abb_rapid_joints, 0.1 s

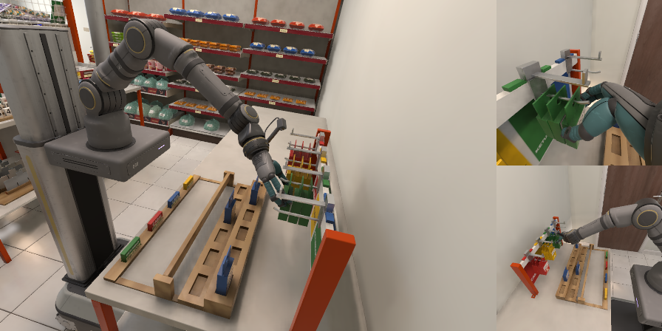R joints 10 41 5 85 95 -34 -14, 669 -163 999, 73 0 -69, 0 -100 0, 48, tips 13 9 105, 18 69 105, 4 69 105. Torso joints 574. Base. Camera 650 -632 1313, -15 86 -48, 97 23 11
MoveAbsJ [10.3,40.6,4.5,85.1,94.6,-33.9,-13.9], vmax, fine, tool0;
g_MoveTo 47.8;
Set_thumb [12.5,8.6,104.6];
Set_index [18.1,68.9,105.2];
Set_middle [3.6,69.1,105.3];
Set_torso [574.2];
Set_base [0.0,0.0,0.0];

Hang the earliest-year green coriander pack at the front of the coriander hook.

MoveAbsJ [10.3,40.6,4.5,85.2,94.6,-33.9,-14.0], vmax, fine, tool0;
g_MoveTo 50.9;
Set_thumb [12.5,6.7,104.6];
Set_index [18.1,70.8,105.2];
Set_middle [3.6,71.0,105.3];
Set_base [0.0,-0.1,0.0];
